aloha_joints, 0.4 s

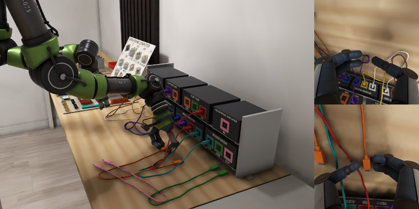R joints -16 9 69 -41 -80 -79, 518 -166 785, 5 1 -100, -25 97 0, 26, tips 0 -22 130, 12 21 131, -12 21 130. L joints -33 -15 112 -28 -101 -58, 368 80 881, 20 -25 -95, 5 97 -24, 20, tips 0 19 129, 12 -18 131, -12 -18 131. Torso joints 736. Base. Camera 114 -978 1305, 39 85 -36, 91 -42 0
[-0.575, -0.264, 1.956, -0.495, -1.755, -1.020, 0.16, 0.000, 0.019, 0.129, 0.012, -0.018, 0.131, -0.012, -0.018, 0.131, -0.287, 0.162, 1.207, -0.711, -1.401, -1.375, 0.20, 0.000, -0.022, 0.130, 0.012, 0.021, 0.131, -0.012, 0.021, 0.130, 0.736, 0.000, 0.000, 0.000]

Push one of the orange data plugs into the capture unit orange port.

[-0.573, -0.261, 1.953, -0.495, -1.755, -1.022, 0.16, 0.000, 0.019, 0.129, 0.012, -0.018, 0.131, -0.012, -0.018, 0.131, -0.287, 0.173, 1.164, -0.715, -1.378, -1.355, 0.21, 0.000, -0.022, 0.130, 0.012, 0.022, 0.130, -0.012, 0.021, 0.130, 0.736, 0.000, 0.000, 0.000]
